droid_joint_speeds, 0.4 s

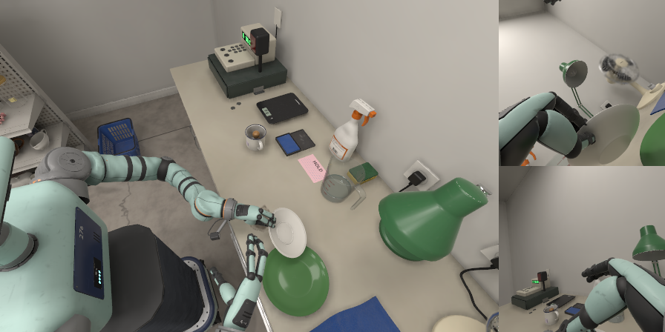R joints 26 55 13 134 106 -57 67, 400 -159 310, 3 93 -38, 89 14 43, 81, tips 13 -10 103, 18 89 104, 3 90 105. L joints 48 23 -48 109 -5 -50 73, 539 -76 127, 67 -45 -59, -49 33 -81, 0, tips 13 -30 103, 17 -38 104, 4 -38 105. Torso joints 253. Camera 395 -272 757, 21 54 -82, 92 -39 -2

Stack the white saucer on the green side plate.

[0.01, 0.00, 0.00, 0.00, 0.00, 0.00, 0.01, 0.00, 0.000, 0.000, 0.000, 0.000, 0.000, 0.000, 0.000, 0.000, 0.000, 0.31, -0.37, -0.17, -0.51, -0.01, 0.30, -0.06, 1.00, 0.000, 0.000, 0.000, 0.000, 0.000, 0.000, 0.000, 0.000, 0.000, -0.001]
